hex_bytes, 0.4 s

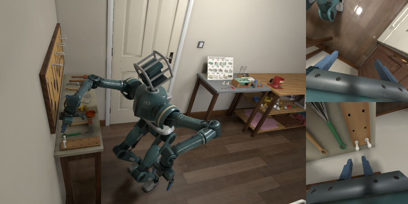R -429 840 858, -34 94 -10, 31 1 -95, 28. L 186 904 616, 0 100 0, 65 0 -76, 110. Base. Camera 961, 8 54 84, 99 -15 0

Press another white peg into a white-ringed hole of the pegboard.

85184593B7FD9127E3BE5800800800800800800000800800800
